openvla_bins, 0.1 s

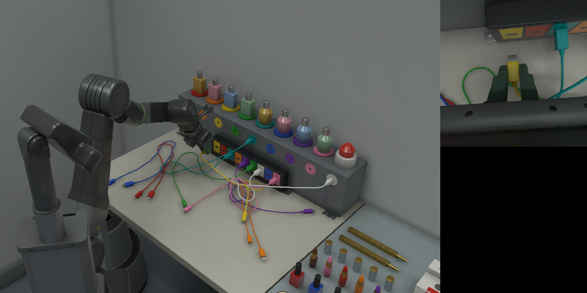R -52 10 1803, 30 55 78, 73 39 -56, 15. Base. Camera 1068, 2 -83 -55

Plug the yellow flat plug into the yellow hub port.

128 128 128 128 128 128 0 128 128 128
